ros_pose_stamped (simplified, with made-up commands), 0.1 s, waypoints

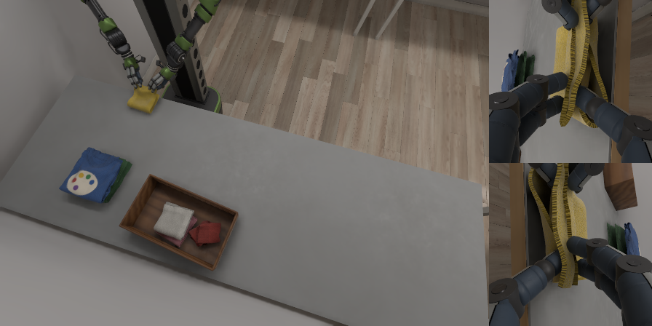R 276 -27 834, 77 53 -36, 43 0 90, 0, tips 0 -9 146, 12 5 148, -12 11 147. L 276 60 834, 77 -53 -36, -43 0 -90, 3, tips 0 9 146, 12 -10 149, -12 -11 147. Base. Camera 887 732 1835, -33 -9 -94, -28 96 1
right_pose: {position: {x: 0.2765, y: -0.0271, z: 0.8337}, orientation: {x: 0.470, y: 0.678, z: 0.530, w: 0.198}}
right_gripper: {position: 0.0001}
right_thumb: {thumb_x: 0.0000, thumb_y: -0.0093, thumb_z: 0.1465}
right_index: {index_x: 0.0115, index_y: 0.0053, index_z: 0.1479}
right_middle: {middle_x: -0.0115, middle_y: 0.0106, middle_z: 0.1472}
left_pose: {position: {x: 0.2760, y: 0.0597, z: 0.8337}, orientation: {x: -0.470, y: 0.679, z: -0.528, w: 0.200}}
left_gripper: {position: 0.0028}
left_thumb: {thumb_x: 0.0000, thumb_y: 0.0093, thumb_z: 0.1464}
left_index: {index_x: 0.0115, index_y: -0.0105, index_z: 0.1486}
left_middle: {middle_x: -0.0115, middle_y: -0.0107, middle_z: 0.1474}
base: {forward: 0.0000, left: 0.0000, turn_left: 0.000}

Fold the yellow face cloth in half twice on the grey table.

right_pose: {position: {x: 0.2732, y: -0.0276, z: 0.8305}, orientation: {x: 0.464, y: 0.676, z: 0.534, w: 0.205}}
right_gripper: {position: 0.0000}
right_thumb: {thumb_x: 0.0000, thumb_y: 0.0048, thumb_z: 0.1401}
right_index: {index_x: 0.0115, index_y: -0.0059, index_z: 0.1431}
right_middle: {middle_x: -0.0115, middle_y: 0.0017, middle_z: 0.1440}
left_pose: {position: {x: 0.2721, y: 0.0601, z: 0.8305}, orientation: {x: -0.470, y: 0.679, z: -0.528, w: 0.199}}
left_gripper: {position: 0.0000}
left_thumb: {thumb_x: 0.0000, thumb_y: -0.0053, thumb_z: 0.1398}
left_index: {index_x: 0.0115, index_y: 0.0033, index_z: 0.1423}
left_middle: {middle_x: -0.0115, middle_y: -0.0006, middle_z: 0.1437}
base: {forward: 0.0002, left: 0.0000, turn_left: 0.000}
